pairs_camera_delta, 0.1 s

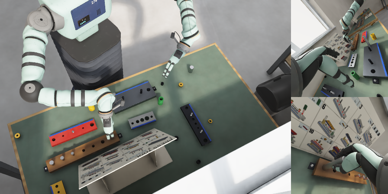R -164 169 1161, -4 45 89, 6 89 -44, 13, tips 13 25 104, 21 49 105, 5 51 105. L 112 -135 1219, -31 63 71, 39 -60 70, 81, tips 13 10 103, 18 -89 104, 3 -90 105. Base. Camera 1229, 4 -45 -89

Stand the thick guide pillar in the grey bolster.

R: position x=+3 y=-17 z=-26 rotation rx=+0.1 ry=-0.7 rz=-1.3 grip=-12 thumb thumb_x=+1 thumb_y=+13 thumb_z=-4 index index_x=-1 index_y=-6 index_z=-2 middle middle_x=+0 middle_y=-5 middle_z=-2 | L: position x=+24 y=-14 z=+23 rotation rx=+0.3 ry=-2.0 rz=-4.0 | base forward=+0 left=+0 turn_left=+0.0
